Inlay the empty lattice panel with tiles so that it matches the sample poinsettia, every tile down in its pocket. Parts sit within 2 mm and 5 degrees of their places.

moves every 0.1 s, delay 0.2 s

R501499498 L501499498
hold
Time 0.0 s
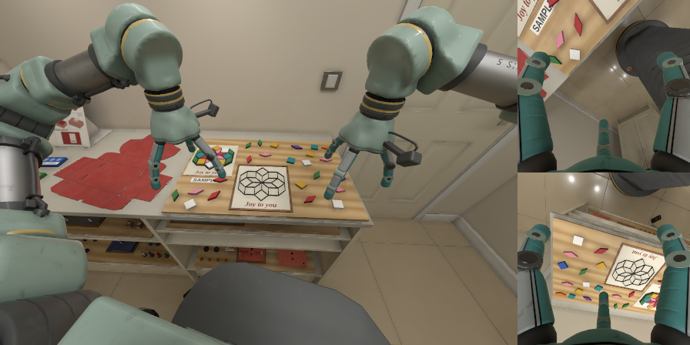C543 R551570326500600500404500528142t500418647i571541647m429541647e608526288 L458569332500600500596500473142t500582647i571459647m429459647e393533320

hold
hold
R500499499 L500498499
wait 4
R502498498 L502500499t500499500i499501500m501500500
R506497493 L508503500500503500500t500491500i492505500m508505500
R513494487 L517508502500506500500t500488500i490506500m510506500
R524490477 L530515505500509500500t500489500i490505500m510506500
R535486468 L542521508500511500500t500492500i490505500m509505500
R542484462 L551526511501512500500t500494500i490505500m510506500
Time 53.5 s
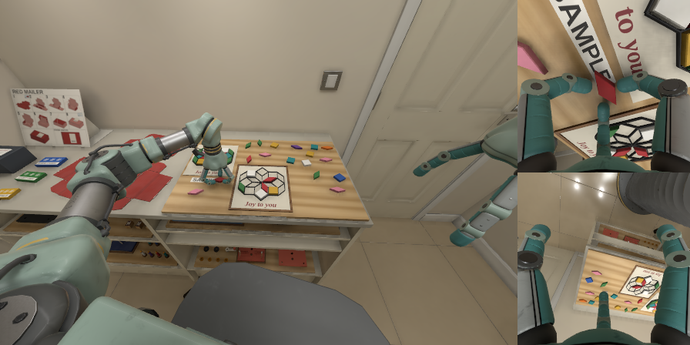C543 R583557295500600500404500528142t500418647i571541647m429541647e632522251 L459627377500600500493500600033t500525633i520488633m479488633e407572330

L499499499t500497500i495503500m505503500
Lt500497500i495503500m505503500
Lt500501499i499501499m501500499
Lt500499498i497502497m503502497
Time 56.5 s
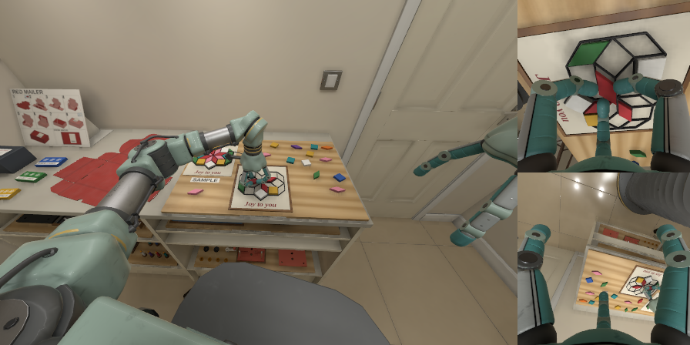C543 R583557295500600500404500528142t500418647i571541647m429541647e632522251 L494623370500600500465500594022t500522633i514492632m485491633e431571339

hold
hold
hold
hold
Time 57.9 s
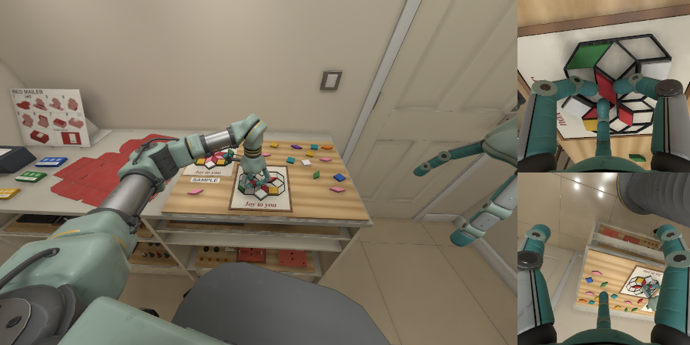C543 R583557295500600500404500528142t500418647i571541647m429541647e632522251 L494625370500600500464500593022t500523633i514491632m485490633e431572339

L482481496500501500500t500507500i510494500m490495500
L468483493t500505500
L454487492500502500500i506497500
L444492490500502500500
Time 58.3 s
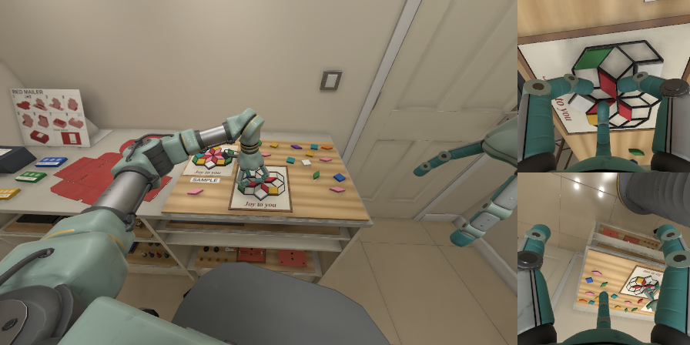C543 R583557295500600500404500528142t500418647i571541647m429541647e632522251 L489619370499600500465500594040t500530633i523486632m477486633e426568338

L440497489500502500500
L439502488500502500500t500499500
L439505488500502500500
L440509489500502500500
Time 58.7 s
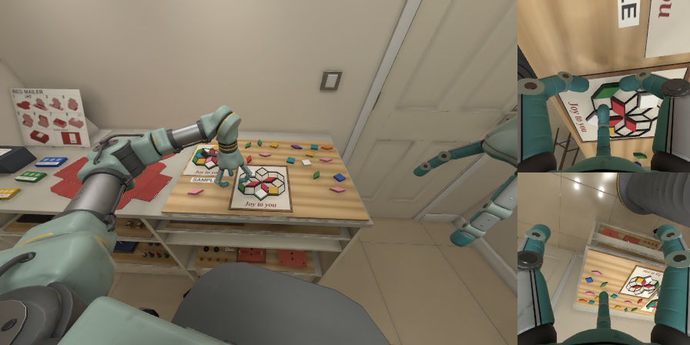C543 R583557295500600500404500528142t500418647i571541647m429541647e632522251 L470618366500600500467500594043t500530633i526485632m475485633e409567332

L441511489500502500500
L445513489500502500500
L451513490500502500500
L462511492
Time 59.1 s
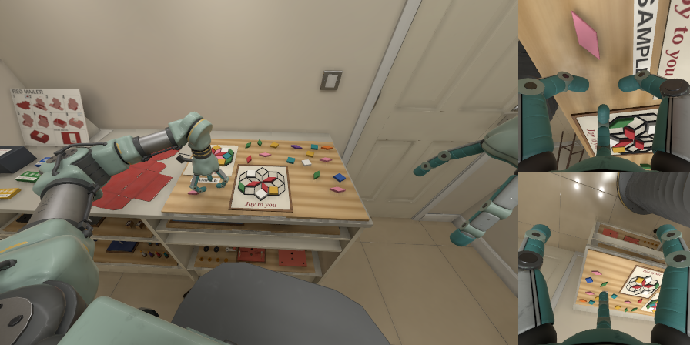C543 R583557295500600500404500528142t500418647i571541647m429541647e632522251 L450622363500600501469499595043t500530633i526485632m475485633e392567322

L474508495500501500500
L486504497
hold
hold
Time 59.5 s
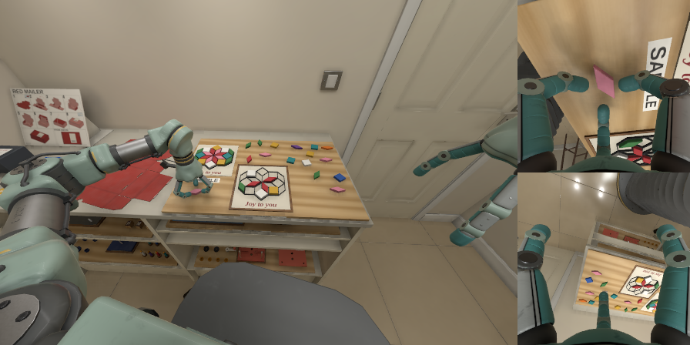C543 R583557295500600500404500528142t500418647i571541647m429541647e632522251 L439625361500600500471500596043t500530633i526485632m475485633e385568316

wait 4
L501499499
hold
hold
hold
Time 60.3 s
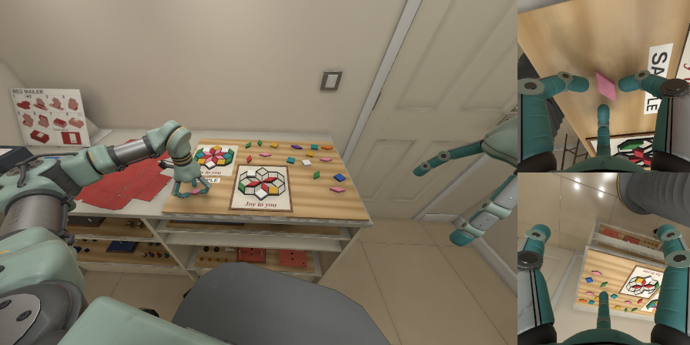C543 R583557295500600500404500528142t500418647i571541647m429541647e632522251 L439625361500600500471500596043t500530633i526485632m475485633e385568316

L500502499t500495500i497502500m504502500
L500505499t500494500i496502500m504503500
Li496502500m504503500
L500502499t500496500i496502500m504503500
Li496502500m504503500
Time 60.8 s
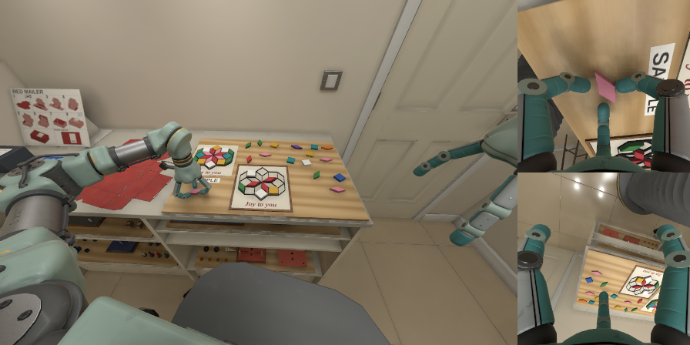C543 R583557295500600500404500528142t500418647i571541647m429541647e632522251 L439627361500600500471500596034t500524633i522487632m478487633e385568316

L500499499t500497500i496502500m504502500
Lt500497500i496502500m505502500
Lt500497500i496503500m505502500
Lt500502500i496503500m500500499
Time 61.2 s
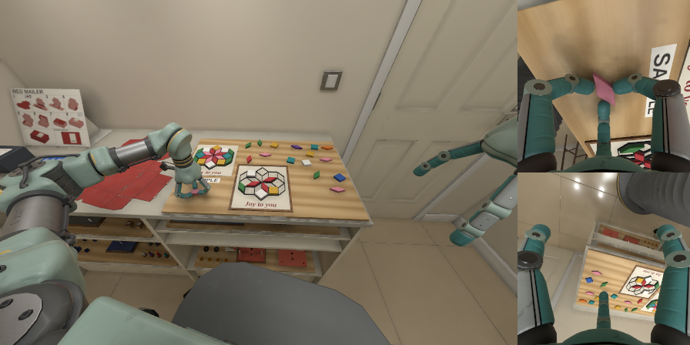C543 R583557295500600500404500528142t500418647i571541647m429541647e632522251 L439627361500600500471500596025t500521633i518489632m482490633e385568316

Lt500500499i499501499m502502498
Lt500498498i498501498m503503498
Lt500496498
Lt500497499i498501499
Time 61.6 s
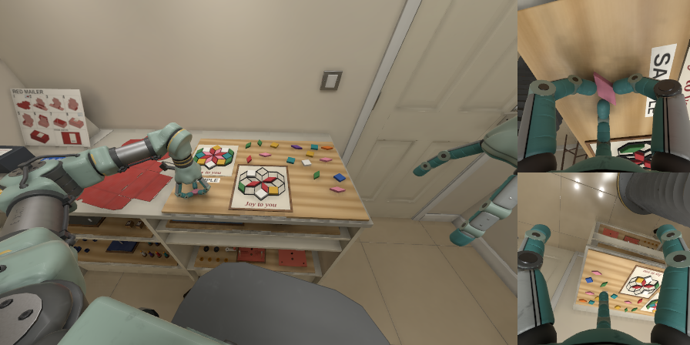C543 R583557295500600500404500528142t500418647i571541647m429541647e632522251 L439627361500600500471500596024t500522633i516490633m484490632e385568316

L500498499i499502499
L500493499
L501488499500499500500
L508483500500495500500
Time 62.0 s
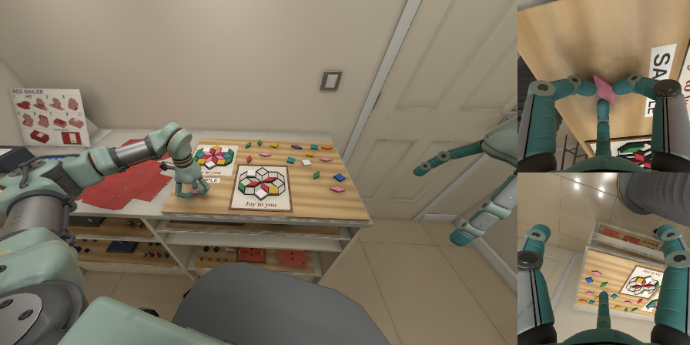C543 R583557295500600500404500528142t500418647i571541647m429541647e632522251 L439627361500600500471500596023t500521633i516490632m485490633e385568316

L519480501500490500500
L536481502500484500500
L550483503500480500500
L560487504500479500500
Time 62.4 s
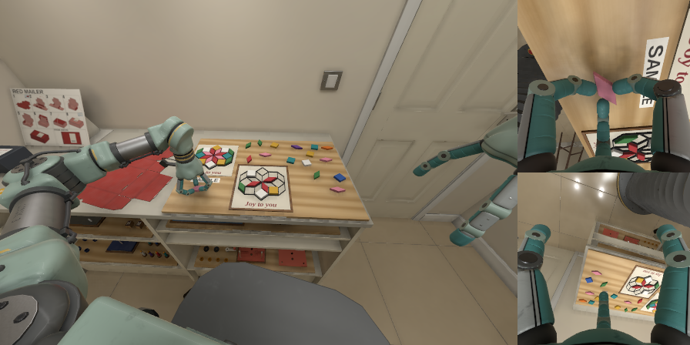C543 R583557295500600500404500528142t500418647i571541647m429541647e632522251 L444621362500600500462500592023t500521633i516490632m485490633e388567319

L565489504500478500500
L567493504500478500500
L567496504500478500500
L566501504500478500500
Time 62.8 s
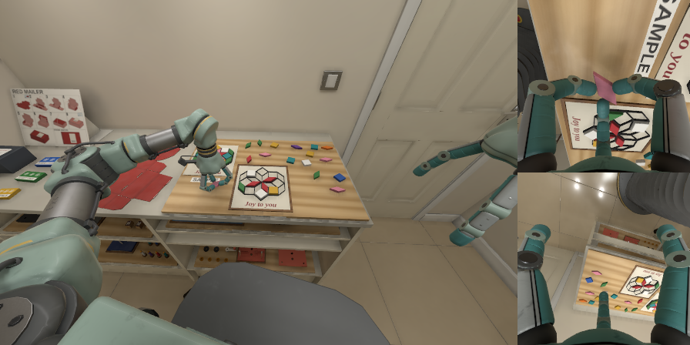C543 R583557295500600500404500528142t500418647i571541647m429541647e632522251 L465618363500600500439500579023t500521633i516490632m485490633e404568330

L565504504500478500500
L560508504500478500500e557505517
L553511503500478500500e549503512
L540510502501481500500
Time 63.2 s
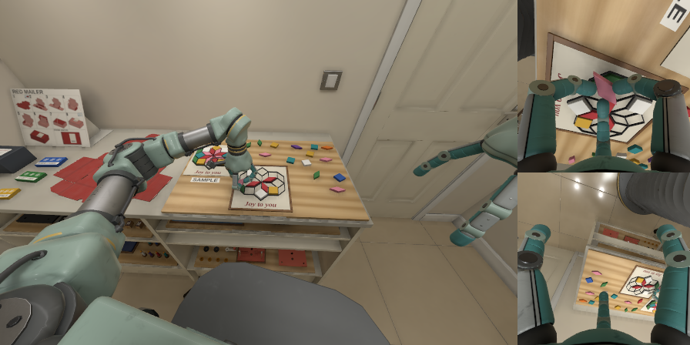C543 R583557295500600500404500528142t500418647i571541647m429541647e632522251 L487619365500600499421500561023t500521633i516490632m485490633e424571337

L527508501501484500500
L514504500501490499500
hold
hold
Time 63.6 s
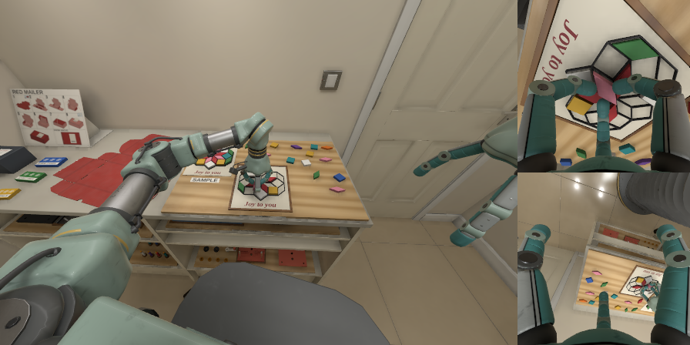C543 R583557295500600500404500528142t500418647i571541647m429541647e632522251 L499622366499600500410499544023t500521633i516490632m485490633e434572339

L499499499500500500500
hold
hold
hold
hold
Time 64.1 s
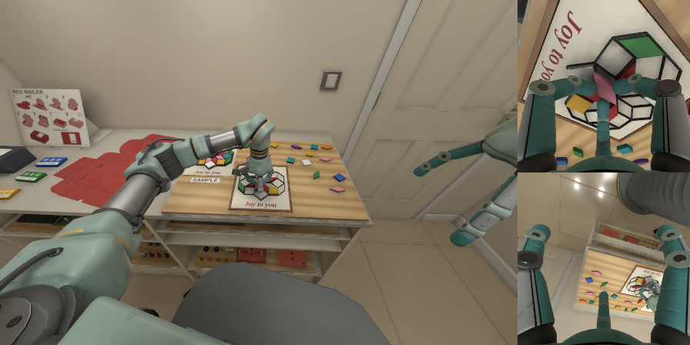C543 R583557295500600500404500528142t500418647i571541647m429541647e632522251 L499623366500600500410500543023t500521633i516490632m485490633e435572339

hold
L498499500
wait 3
L498500499500501500500
L498502498500502500500
L498505498
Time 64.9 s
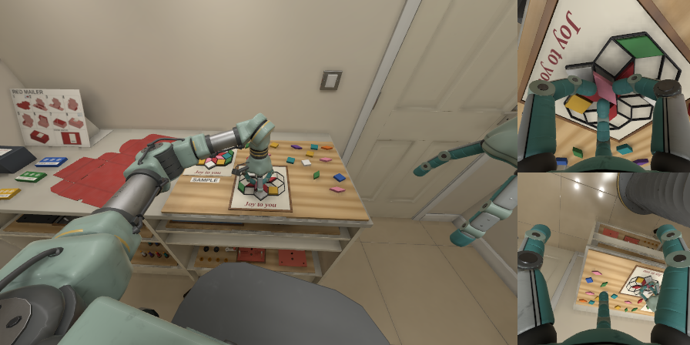C543 R583557295500600500404500528142t500418647i571541647m429541647e632522251 L499623366500600500410500543023t500521633i516490632m485490633e435572339

L499507498
L499505499
hold
hold
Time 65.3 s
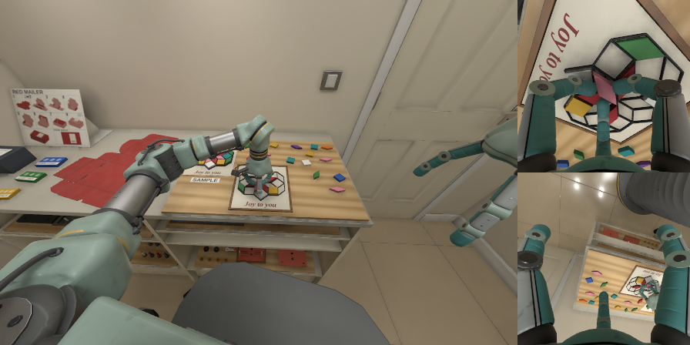C543 R583557295500600500404500528142t500418647i571541647m429541647e632522251 L499625366500600500410500545023t500521633i516490632m485490633e434574339

hold
Lt500499499i500501499m500502499
L499497499t500501500i499500500m501500500
L499493499t500502500i501499500m499499500
L498488500t500503500i503498500m497498500
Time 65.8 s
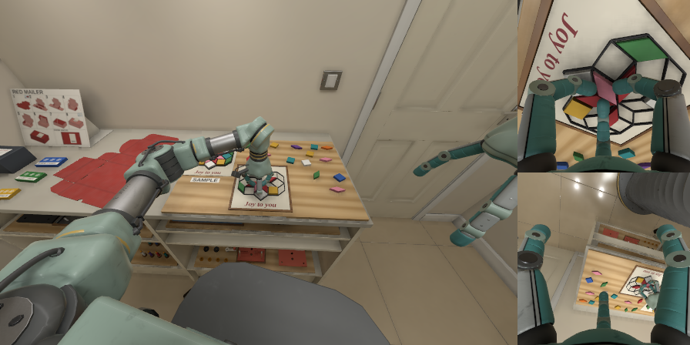C543 R583557295500600500404500528142t500418647i571541647m429541647e632522251 L499625366499600500410500545023t500522633i516490632m485491633e434574339

L492483503500497500500t500508500i508496500m490495500
L482481508500493500500t500509500i511495500m488494500
L467482515500488500500
L453484522500486499500t500503500
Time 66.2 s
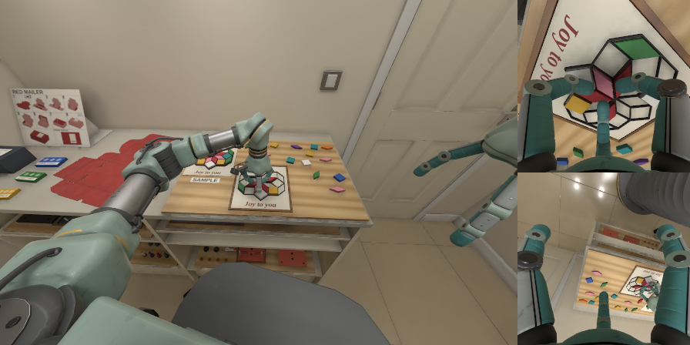C543 R583557295500600500404500528142t500418647i571541647m429541647e632522251 L497621367499600500409500542038t500529633i522487632m478486633e433571339

L443487527500485499500
L439489529500485500500
L438492529500485500500
L438494529500484500500
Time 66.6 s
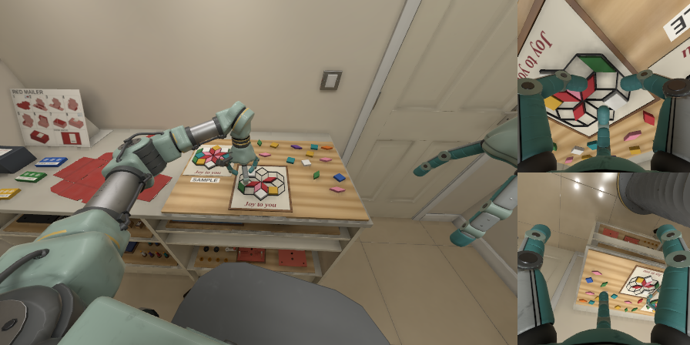C543 R583557295500600500404500528142t500418647i571541647m429541647e632522251 L480616376500600499403500526048t500532633i528484632m472484633e421567337

L438496530501484500500
L438498530501484500500
L439499530501485500500
L439499528500485500500
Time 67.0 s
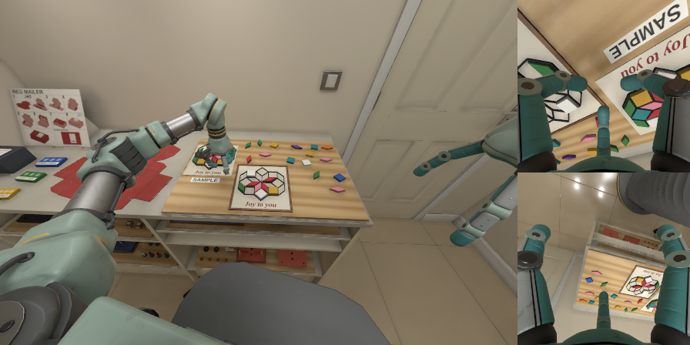C543 R583557295500600500404500528142t500418647i571541647m429541647e632522251 L459615386500600500400500507048t500532633i528484632m472484633e412565334

L444498526500485501500
L450498523500485501500
L462498518501487501500
L474499511501489500500
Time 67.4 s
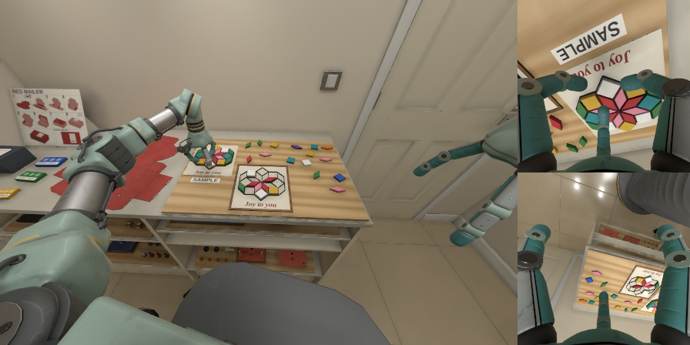C543 R583557295500600500404500528142t500418647i571541647m429541647e632522250 L439615396500600499401500489048t500532633i528484632m472484633e409563333

L486499505501493500500
hold
hold
hold
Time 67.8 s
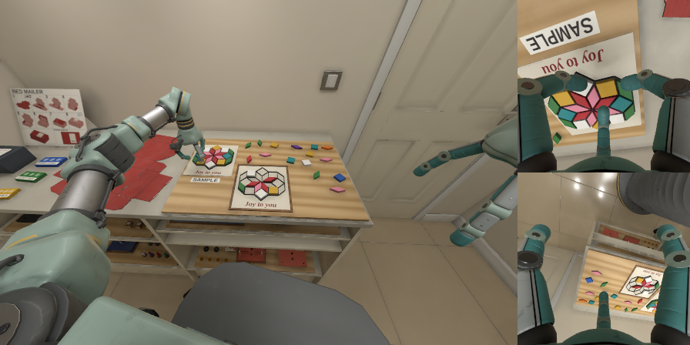C543 R583557295500600500404500528142t500418647i571541647m429541647e632522250 L432615399501600500402501479048t500532633i528484632m472484633e408562333

hold
hold
hold
L501498498
L502498498
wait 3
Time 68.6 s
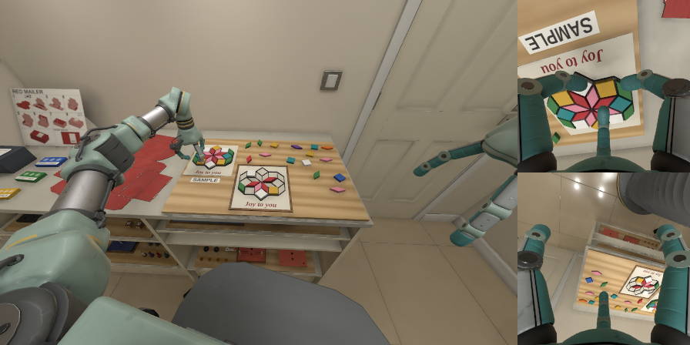C543 R583557295500600500404500528142t500418647i571541647m429541647e632522251 L433615399500600500402500479048t500532633i528484632m472484633e408562333

hold
B502499497
B507496487
B514491472
B522486458
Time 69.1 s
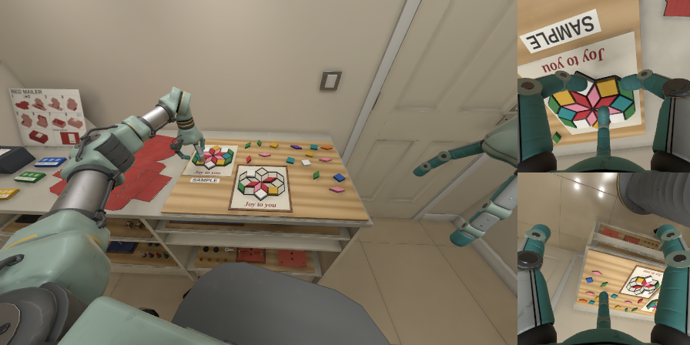C543 R584557295500600500404500528142t500418647i571541647m429541647e633522251 L433615400501600500402501479048t500532633i528484632m472484633e410562333

L505499501 B529481446
B534478436
B537475428
B538474424
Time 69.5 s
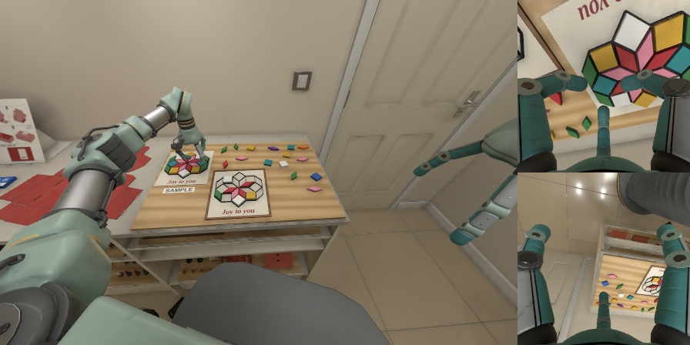C543 R584557296500600500404500528142t500418647i571541647m429541647e633522250 L434615400501600500402501479048t500532633i528484632m472484633e410562333

B538473424
B537474426
B535476431
B531480439
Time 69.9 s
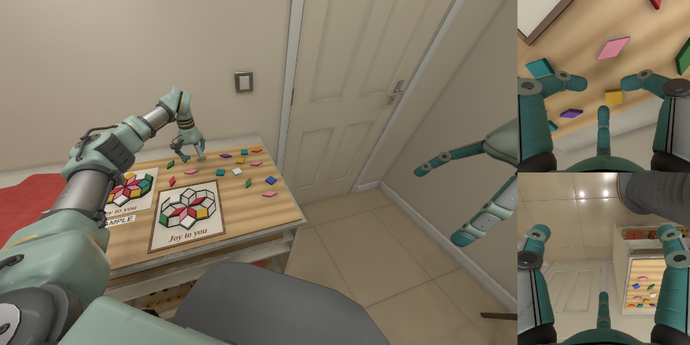C543 R583557295500600500404500528142t500418647i571541647m429541647e632522250 L433615399500600500402500479048t500532633i528484632m472484633e408562332

B526483450
B519488463
B512493478
B504498491
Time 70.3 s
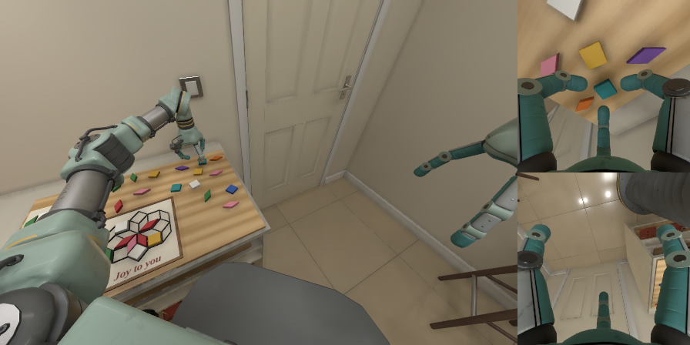C544 R583557294499600500404500528142t500418647i571541647m429541647e631522249 L432615399500600500402500479048t500532633i528484632m472484633e407562332

hold
hold
L500499499500500500500
hold
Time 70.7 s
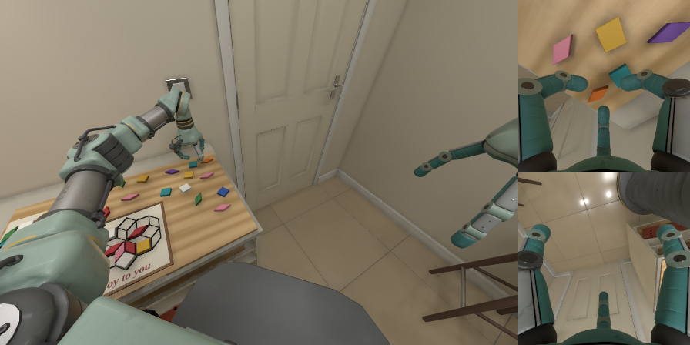C543 R583557295500600500404500528142t500418647i571541647m429541647e633522251 L432615399501600500402501479048t500532633i528484632m472484633e408562333

hold
hold
hold
hold
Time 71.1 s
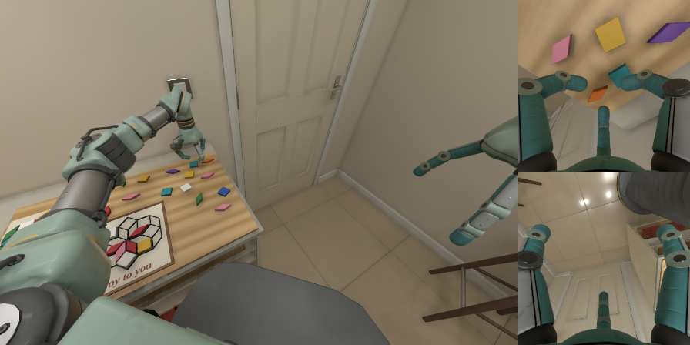C543 R583557295500600500404500528142t500418647i571541647m429541647e632522250 L433615399500600500402500479048t500532633i528484632m472484633e409562333

hold
hold
hold
L494510503500498500500
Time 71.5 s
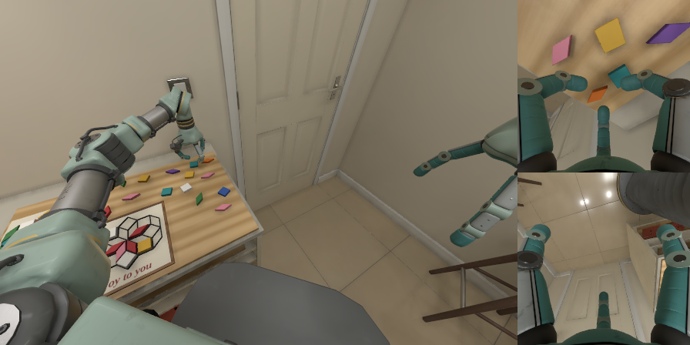C543 R583557295500600500404500528142t500418647i571541647m429541647e632522251 L433615399500600500402500479048t500532633i528484632m472484633e409562333

L487521507500496500500
L483529509500494500500
L484526509500494500500
L490517506
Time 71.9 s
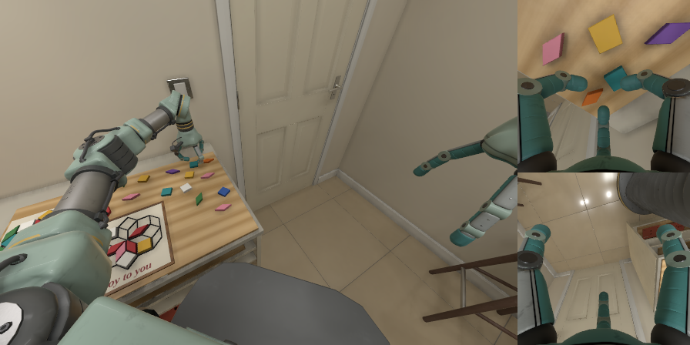C543 R583557295500600500404500528142t500418647i571541647m429541647e632522251 L429621402500600500403500476048t500532633i528484632m472484633e410565333

hold
L499501499
hold
hold
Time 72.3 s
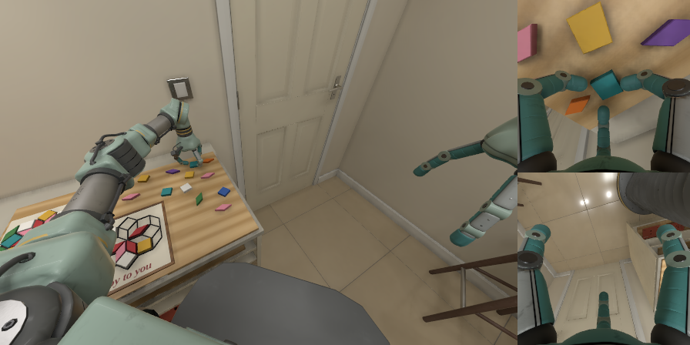C543 R583557295500600500404500528142t500418647i571541647m429541647e632522250 L427625403500600500404500472048t500532633i528484632m472484633e413567334

L500502498t500496500i496502501m504502500
L500505498501499500500t500495500m504503500
L501505498i496502500m504503500
Lt500494500i495503500m504503500
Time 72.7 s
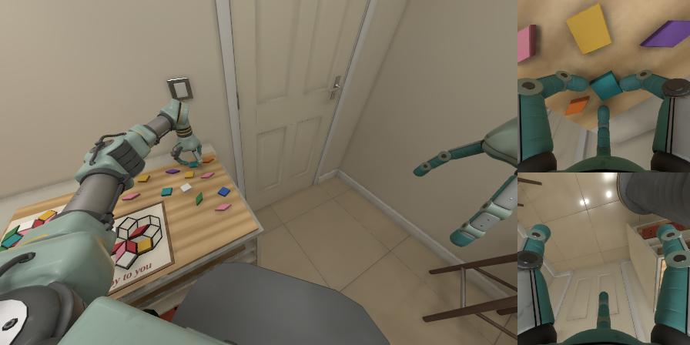C543 R583557295500600500404500528142t500418647i571541647m429541647e632522250 L427626403500600500404500472042t500529633i525486633m475485633e412567334

L500499499500500500500t500494500i495503500m504502500
Lt500500499i499500500m501500500
Lt500499498i497502498m503502498
Li497502497
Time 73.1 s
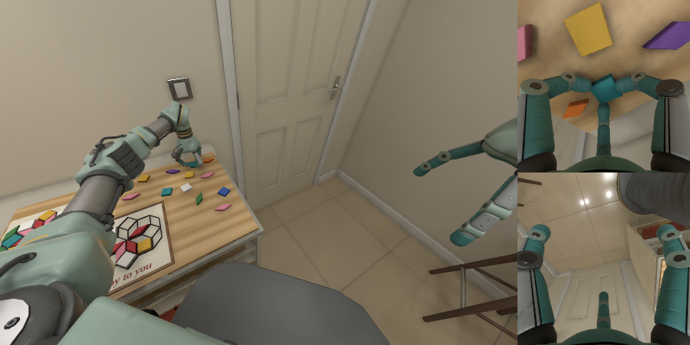C543 R583557295500600500404500528142t500418647i571541647m429541647e632522251 L427627403500600500404500472036t500526634i523487634m477487633e412568334

hold
L500498498i497501498
L500493498m503501499
L500488496
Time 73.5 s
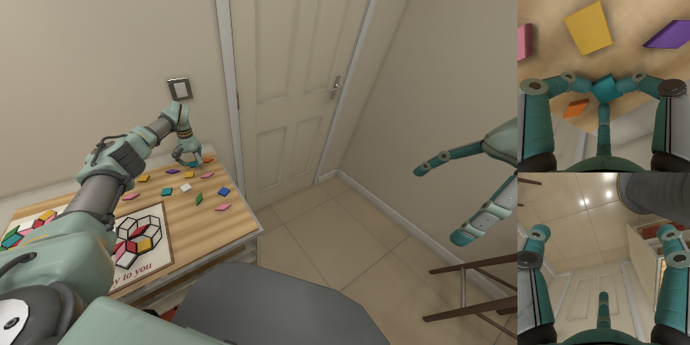C543 R583557295500600500404500528142t500418647i571541647m429541647e632522251 L427627403500600500404500472036t500526632i523487632m477487633e412568334

L499482490500503500500
L498480480500506500500
L495481464500508500500
L493483450500510500500
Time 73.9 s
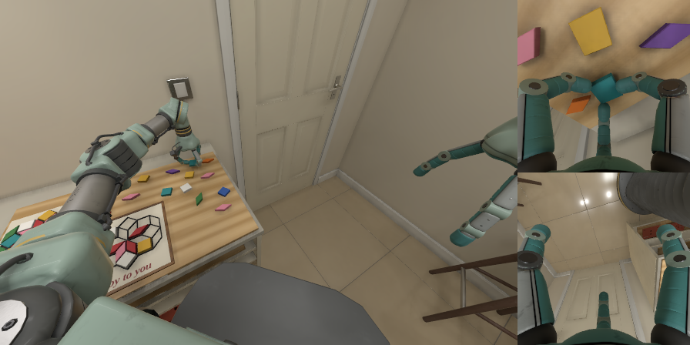C543 R583557295500600500404500528142t500418647i571541647m429541647e632522250 L426623401500600500403500474036t500526632i523487632m477487633e408566332

L491487440500511500500
L491490435499512499500
L491494433499512499500
L491497433499512500500
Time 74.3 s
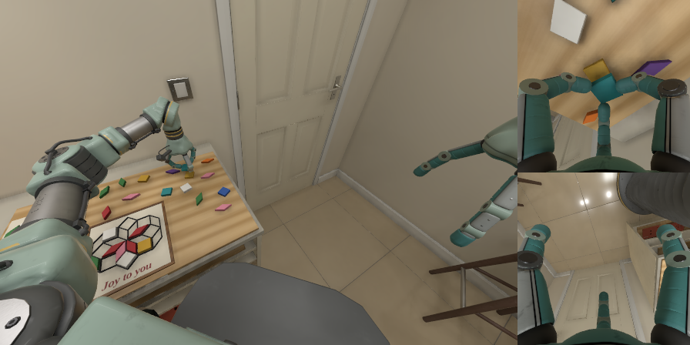C543 R583557295500600500404500528142t500418647i571541647m429541647e632522251 L424618383500600501401500486036t500526632i523487632m477487633e390565321

L492498433499511500500
L492499433499511500500
L491498433499512499500
L491499433499512499500
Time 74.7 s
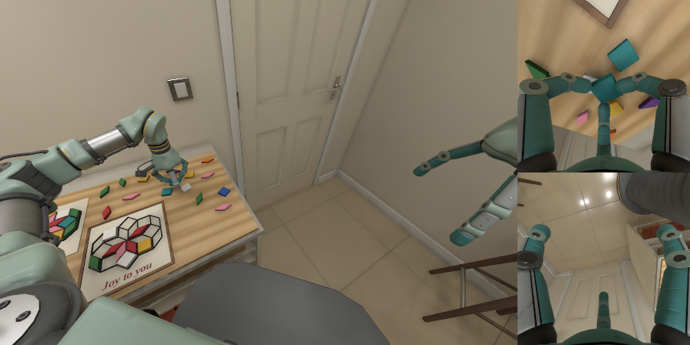C543 R583557295500600500404500528142t500418647i571541647m429541647e632522251 L421617361500600501400500500036t500526632i523487632m477487633e376564306

L491501434500512499500
L492505435500511500500
L492508440499511500500
L493510446499511500500
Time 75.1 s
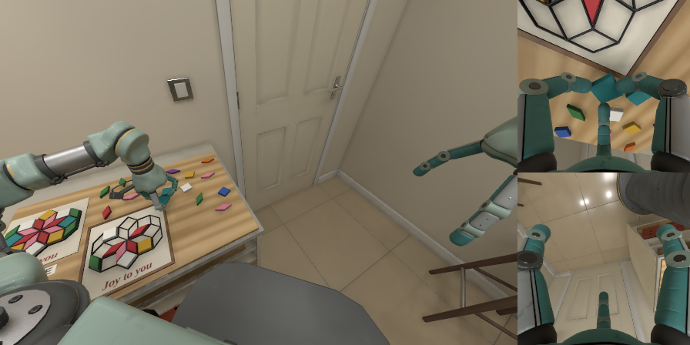C543 R583557295500600500404500528142t500418647i571541647m429541647e632522251 L418618339500600501401500514036t500526632i523487632m477487633e366559291

L495510459499510500500
L497508471500508500500
L499504484500505500500
Lt500499500m504501498
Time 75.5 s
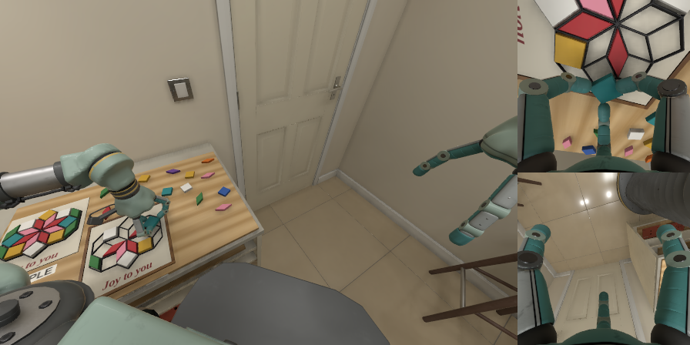C543 R584557296500600500404500528142t500418647i571541647m429541647e632522251 L416622324500600500403500526036t500526632i523487632m477487633e361553280

L500500497499501500500
L500499499
hold
hold
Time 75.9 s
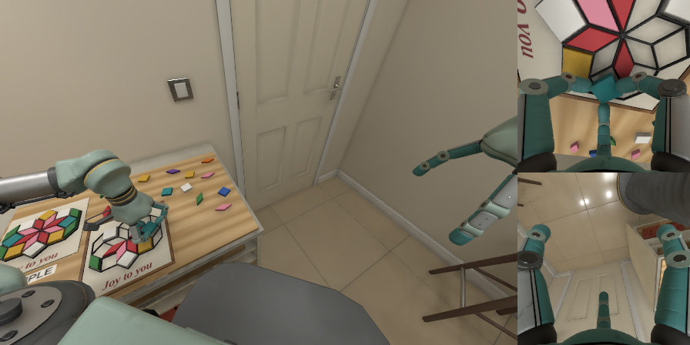C543 R584557296500600500404500528142t500418647i571541647m429541647e632522251 L415623322500600500404500528036t500526632i523487632m477487632e361553279

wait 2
L500501499
L499503499
L499505499
L500506499
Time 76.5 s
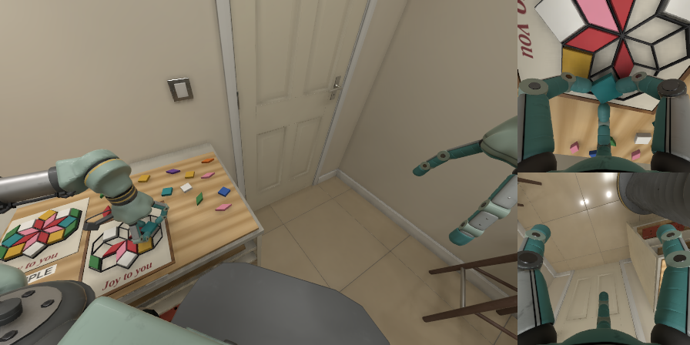C543 R584557296500600500404500528142t500418647i571541647m429541647e632522251 L415623322500600500404500528036t500526632i523487632m477487632e361553279

L500504499
hold
L500500499
hold
